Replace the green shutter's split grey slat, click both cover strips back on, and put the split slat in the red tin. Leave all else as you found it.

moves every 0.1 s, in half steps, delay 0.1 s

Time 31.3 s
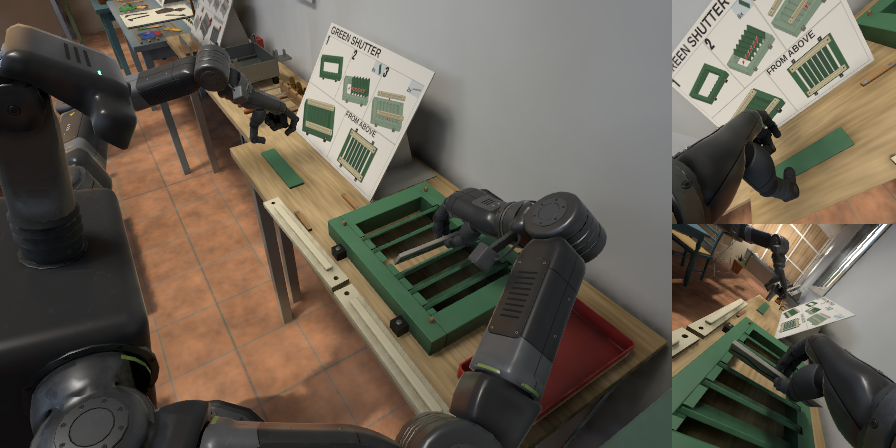C541 R543618380482593533455463581003t515538624i523557625m506556625r490541559l478541553e523609288 L460622475500600500413500451033t516486608i516421609m506456574r490460566l478461560e362593463

R501498493
R521496463498500501500
R541494428497500499500
R557492404495500498500
R558494401494500496500
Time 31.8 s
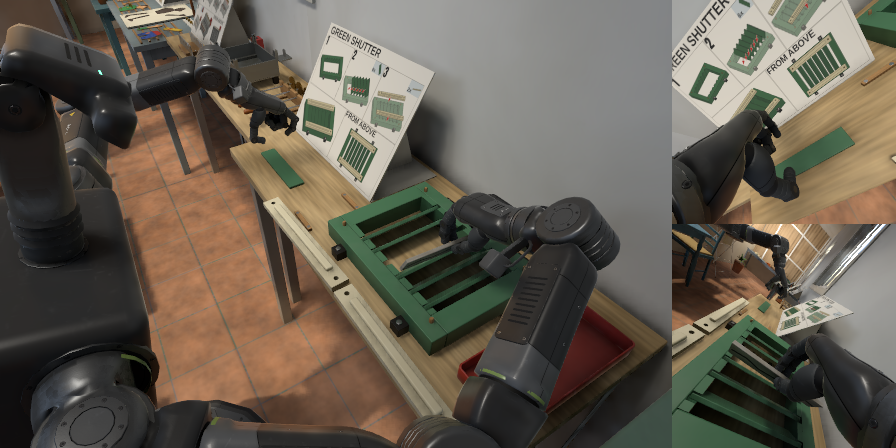C541 R547618374482593532455464582003t516538624i523557625m506556625r490541559l478541553e523608285 L460622475500600500413500451033t516486608i516421609m506456574r490460566l478461560e362593463

R560494400494500496500e501474471
R558494401494500496500e501472476
R558494401494500496500e501468482
R558494401494500496500
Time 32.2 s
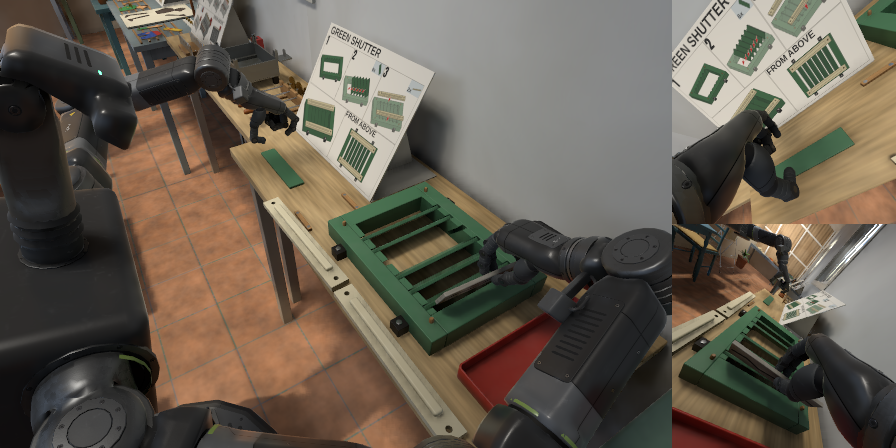C541 R559617356484595529455467583003t516538624i523557625m506556625r490541559l478541553e523604279 L460622475500600500413500451033t516486608i516421609m506456574r490460566l478461560e362593463

R558496401494498496500t499505498m500497499r500501499
R554494407494498496500
R534496437
hold
